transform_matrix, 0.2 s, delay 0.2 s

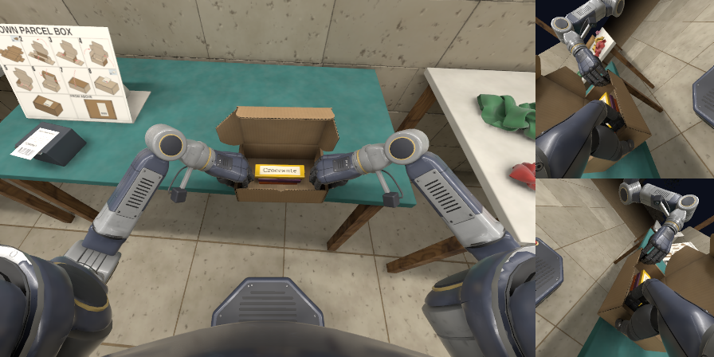R 407 -158 833, 17 2 -98, 2 100 3, 8, tips 15 34 125, 21 56 126, 4 56 127, -12 57 122, -28 59 109. L 413 85 833, 17 -4 -98, 3 100 -4, 8, tips 15 -35 125, 21 -57 126, 4 -58 125, -13 -57 122, -28 -59 109. Base. Head 0 58. Camera 102 0 1367, 53 0 -85, 0 -100 0
right matrix: -0.984 0.021 0.174 0.407 0.025 0.999 0.023 -0.158 -0.174 0.028 -0.984 0.833; gripper: 0.008; thumb: 0.015 0.034 0.125; index: 0.021 0.056 0.126; middle: 0.004 0.056 0.127; ring: -0.012 0.057 0.122; little: -0.028 0.059 0.109
left matrix: -0.985 0.030 0.171 0.413 0.024 0.999 -0.041 0.085 -0.172 -0.036 -0.984 0.833; gripper: 0.008; thumb: 0.015 -0.035 0.125; index: 0.021 -0.057 0.126; middle: 0.004 -0.058 0.125; ring: -0.013 -0.057 0.122; little: -0.028 -0.059 0.109
base: 0.000 0.000 0.000
head: 0.000 1.011

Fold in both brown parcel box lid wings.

right matrix: -0.984 0.021 0.174 0.408 0.025 0.999 0.023 -0.158 -0.174 0.027 -0.984 0.833; gripper: 0.000; thumb: 0.017 0.055 0.117; index: 0.020 0.047 0.122; middle: 0.004 0.050 0.123; ring: -0.012 0.050 0.121; little: -0.028 0.052 0.109
left matrix: -0.985 0.030 0.171 0.413 0.024 0.999 -0.040 0.085 -0.172 -0.036 -0.984 0.833; gripper: 0.000; thumb: 0.016 -0.046 0.121; index: 0.021 -0.049 0.124; middle: 0.004 -0.055 0.125; ring: -0.013 -0.053 0.121; little: -0.028 -0.053 0.109
head: -0.002 1.010
